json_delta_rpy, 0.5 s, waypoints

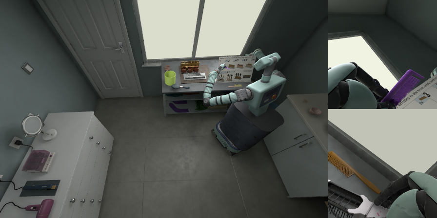R 606 -389 852, 8 27 -96, 93 -36 -2, 23, tips 13 21 104, 17 54 105, 3 58 106. L 507 63 1009, 22 -89 -40, -15 38 -91, 0, tips 12 -31 104, 18 -41 105, 3 -43 106. Base. Camera -295 1186 1996, 52 -23 -82, -46 -89 -4

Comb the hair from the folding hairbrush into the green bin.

{"right": {"position": {"x": 2.5, "y": 2.4, "z": 8.0}, "rotation": {"roll": 0.1, "pitch": 0.8, "yaw": 0.3}, "grip": 0.10, "thumb": {"thumb_x": 0.6, "thumb_y": 12.7, "thumb_z": -3.0}, "index": {"index_x": -0.2, "index_y": -6.6, "index_z": -1.9}, "middle": {"middle_x": 0.4, "middle_y": -7.4, "middle_z": -2.3}}, "left": {"position": {"x": -0.1, "y": 0.1, "z": 0.1}, "thumb": {"thumb_x": 3.0, "thumb_y": -13.0, "thumb_z": -5.0}, "index": {"index_x": -1.3, "index_y": 4.1, "index_z": -1.1}, "middle": {"middle_x": 0.0, "middle_y": 5.0, "middle_z": -3.0}}, "base": {"forward": 0.0, "left": -0.1, "turn_left": 0.0}}
